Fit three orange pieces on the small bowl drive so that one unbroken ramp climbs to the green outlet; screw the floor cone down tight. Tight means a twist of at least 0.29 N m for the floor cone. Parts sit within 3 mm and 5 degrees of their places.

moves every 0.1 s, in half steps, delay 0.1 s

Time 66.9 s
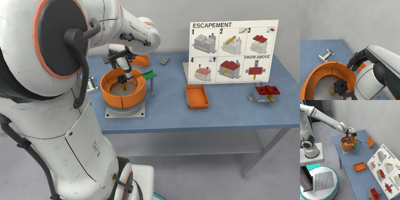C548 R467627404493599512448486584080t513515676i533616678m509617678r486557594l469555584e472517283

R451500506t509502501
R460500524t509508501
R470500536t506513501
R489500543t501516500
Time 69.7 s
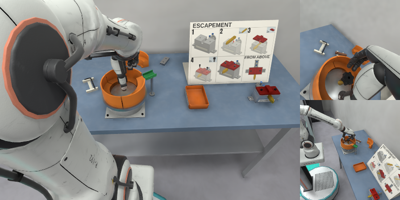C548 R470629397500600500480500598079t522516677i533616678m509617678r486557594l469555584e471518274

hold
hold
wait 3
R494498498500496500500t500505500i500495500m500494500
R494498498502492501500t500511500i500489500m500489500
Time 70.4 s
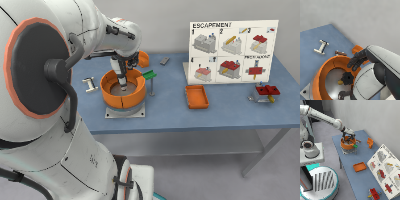C548 R470629397500600500480500598079t522516677i533616678m509616678r486557594l469555584e471518274

R494498498502490501500t500512500i500488500m500488500
R497498497502490501500t499511500i500488500m500488500
Rt499510500i500487500m500488500
R497500497t500509500i500487500m500488500
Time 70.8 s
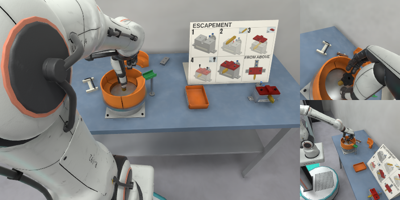C548 R469628397500600501473499596047t521531677i534599678m509599678r486557594l469555584e471518274

R497500497498502499500t500510500i500487500m500488500
Rt500506500i500493500m500489500
R496500499500500500500t500500499i500498499m500500499
R497502497500502500500t501514496i499493497m500496497r500501498l501501498
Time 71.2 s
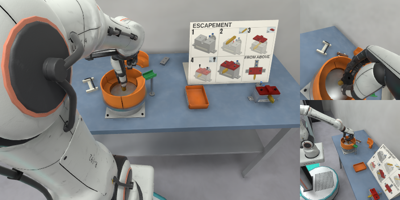C548 R469628397500600500473500596034t521535677i534590679m509590679r486557594l469555584e471518274

R497502497500512500500t502526493i498488496m499491495r500500496l501501496
R497500497500524500500t503527493i498487496m499489496r500500496
R497498497501530498500t504527493i498486496m499488496r500500496l501501496
R496500499501530498500t504530491i497484495m500486495r500500496l501501497
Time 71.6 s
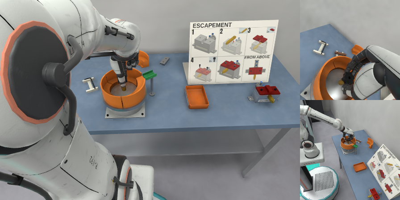C548 R469628397500600500485500599031t520538676i534589678m508590677r486557590l470556581e471518273

R496500499501530498500t504533489i497482494m500484493r500501496l501501497
R496500499500530500500t505536488i497481494m500484493r500501496l500501497
R498500499500528500500r500501496l500501497
R496500499499530497500r500501496l500501497
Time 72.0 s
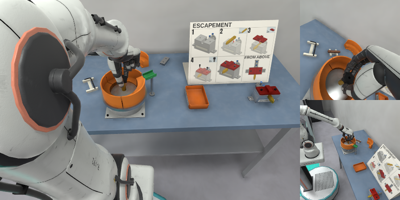C548 R469628397499600501510500600030t521538676i535588678m509590677r486558584l470558576e473518270

R496500499499532497500r500501496l500501497
R497500497501536498500
R497500497501540498500r499502498l500501498
R498500499500542500500
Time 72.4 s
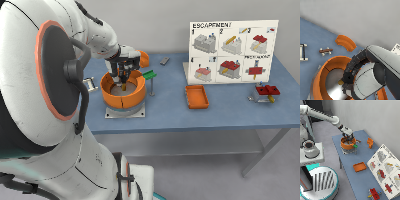C548 R469628397500600501536499593030t521538676i535588678m509590677r486559581l469559573e474518272

R498500499500542500500
R496500499501540498500r500502499
R496500499499536497500
R498500499498534499500
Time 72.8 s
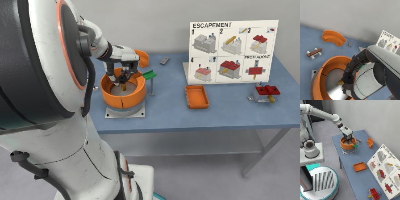C548 R469628397500600501562499578030t521538676i535588678m509590677r486561579l469560572e474517278

R496500499498532499500
R496500499500530500500
R497500497500518500500
Rt507536487i496482493
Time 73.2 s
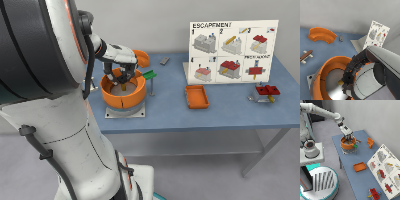C548 R469628397500600501577499564030t520538676i535588678m509590677r486561579l469560572e473517282

R498500499498500499500
hold
R497500497500504500500
R497500497500528500500
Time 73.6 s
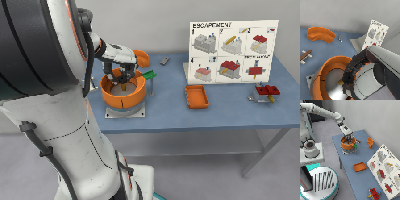C548 R469628397500600501578500563030t522539676i535589678m509590677r486561579l469560572e473517284

R496500499500554500500
R496500499500564500500
R496500499498564499500
R497500497497566501500
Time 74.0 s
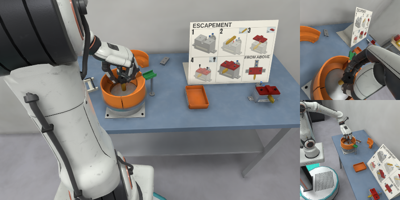C548 R469628397500600501597499524030t521539676i535589678m509590677r486561579l469560572e468518296

R497502497497566501500
R498502495497558501500t509535489i495481494m498481493
R498502495497550501500
R497502490497544501500t513535488m498480492
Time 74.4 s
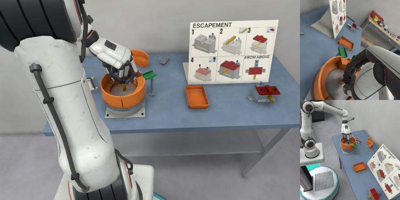C548 R470628399500600501598500481025t523543676i534585677m509592678r486561579l469560572e464521309

R494502487497536501500t505533489i496482494m499476491
R493502485497524501500t504534488i497483494m499477492
hold
hold
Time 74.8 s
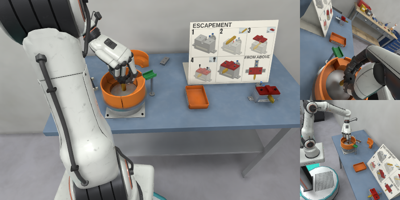C548 R470628399501600501594500467025t518543676i535583677m510594679r486561579l469560572e463522313

R493504485499518502500
R493504485499530502500
R491504484497524501500
hold
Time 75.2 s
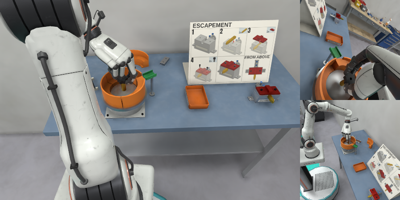C548 R470628399501600501590499457025t515543675i535583677m511595679r486561579l469560572e463523316

hold
Rt508526492i496489496m498481493
R490504481499508504500t502509498i499496499m499493498
Rt500499500i500501500m500500501
R492500482499506502500t500499500i500501500m500501500
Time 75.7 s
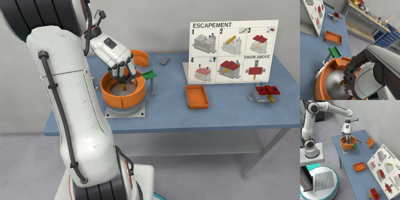C548 R470628399501600501590500456027t515542676i537584678m511597680r486561579l469560572e463523316

R492478482t500498500i499502500m500501500
R493452483t500498500m499500499
R494436481t501494500i499503499m499503499r500499502l500499502
R496434482t503490501i497513499m499507499
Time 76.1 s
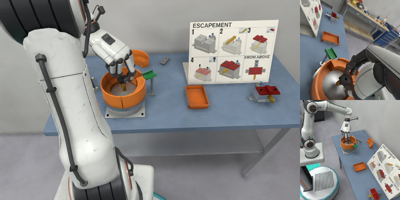C548 R469621397500600501589500454032t515540676i536587678m511598680r486561579l469560572e464522314

R499434468t505488501i498518500m499509499r500497508l501497507
R500434453t505492501m499505499r500498505l501498504
R499432442i499505500m499501499r500496506l501498507
R497436442r500497505l501499506
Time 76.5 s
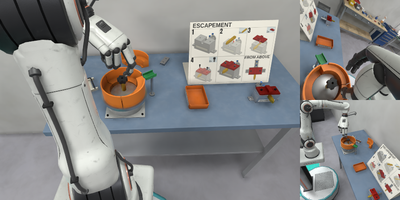C548 R470604387500600502589501454057t520528677i534605678m509606678r486557587l469556579e467519300

R498448451t501500500l501499506
R498462463r500500503l500500503
R498480480r500501502l500500501
R498494493
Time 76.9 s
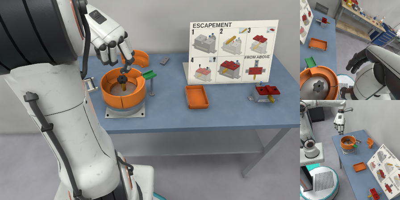C548 R470596380500600502589501454057t521527677i534605678m509606678r486555592l469556584e469517293

Rr500501502
R497500497
hold
hold
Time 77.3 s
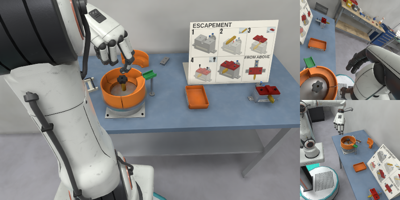C548 R470596380500600501589500454057t521527677i534605678m509606678r486556593l469556584e470517293

hold
hold
hold
hold
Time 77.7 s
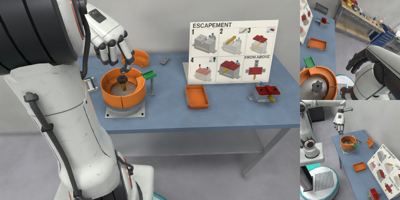C548 R470596380500600501589500454057t521527677i534605678m509606678r486557594l469556584e470517293

hold
hold
hold
hold
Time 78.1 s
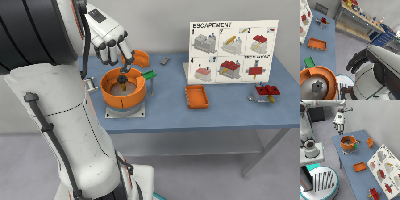C548 R470596380500600501589500454057t521527677i534605678m509606678r486557594l469556584e470517293

done
